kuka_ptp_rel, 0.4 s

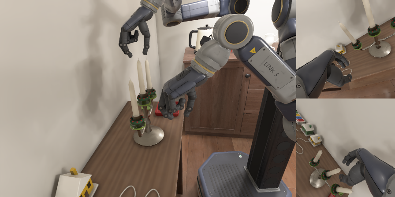R joints -12 91 -65 68 47 -97 59, 530 137 1149, 0 -1 -100, 99 15 0, 35, tips 15 22 124, 24 72 125, 7 72 125, -10 40 66, -22 39 59. L joints 76 39 -56 122 43 -99 6, 418 322 1012, 0 0 -100, -100 3 0, 28, tips 15 -25 124, 24 -68 125, 6 -68 125, -10 -40 66, -22 -39 59. Torso joints 617. Base. Camera 465 731 1288, 7 -88 -48, -99 -2 -11

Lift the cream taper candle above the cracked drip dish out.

R: PTP_REL {A1 -15.61, A2 2.13, A3 -1.28, A4 -23.62, A5 -3.46, A6 8.12, A7 -2.99}
R: GRIP(35.5)
L: PTP_REL {A1 -0.08, A2 -0.02, A3 -0.06, A4 0.08, A5 -0.11, A6 -0.03, A7 0.11}
L: GRIP(28.6)
